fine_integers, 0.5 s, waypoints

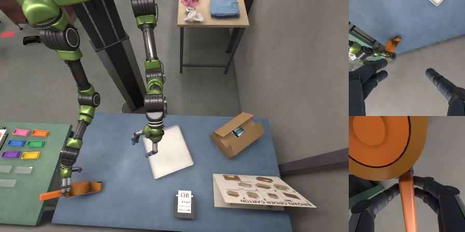R 590 -674 915, 80 -51 -30, 57 52 64, 16, tips 0 -17 144, 12 16 146, -12 16 146. L 693 -156 1189, 5 -68 -73, 97 20 -12, 67, tips 0 42 146, 12 -42 147, -12 -42 147. Base. Camera 929 -105 1910, -37 20 -91, 53 85 -3
59030,-67378,91454,11394,14948,1110,1605,0,-1695,14370,1151,1616,14588,-1152,1623,14608,69277,-15583,118912,15531,20038,-7485,6692,0,4224,14566,1152,-4194,14669,-1152,-4164,14694,0,0,0

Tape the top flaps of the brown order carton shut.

59071,-67248,93851,8325,14705,2705,136,0,262,13494,1151,-85,13884,-1151,-9,13977,69278,-15578,118914,15529,20038,-7481,6707,0,4250,14567,1151,-4184,14677,-1152,-4154,14701,17,15,0
